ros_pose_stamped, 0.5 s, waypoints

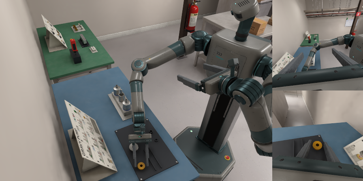R 786 -19 28, 49 64 -60, 79 -61 0, 55. L 547 38 577, -24 -92 -31, -97 22 9, 128. Base. Camera 1185 405 1076, -50 -57 -65, -75 66 -1
right_pose: {position: {x: 0.7857, y: -0.0187, z: 0.0280}, orientation: {x: -0.801, y: -0.395, z: -0.404, w: 0.198}}
right_gripper: {position: 0.0552}
left_pose: {position: {x: 0.5471, y: 0.0383, z: 0.5766}, orientation: {x: 0.525, y: -0.616, z: 0.338, w: 0.481}}
left_gripper: {position: 0.1280}
base: {forward: 0.0000, left: 0.0000, turn_left: 0.000}

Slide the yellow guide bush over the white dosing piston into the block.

right_pose: {position: {x: 0.7848, y: -0.0187, z: 0.0279}, orientation: {x: -0.801, y: -0.395, z: -0.404, w: 0.198}}
right_gripper: {position: 0.0083}
left_pose: {position: {x: 0.5469, y: 0.0373, z: 0.5767}, orientation: {x: 0.524, y: -0.616, z: 0.339, w: 0.480}}
base: {forward: -0.0003, left: -0.0003, turn_left: 0.000}
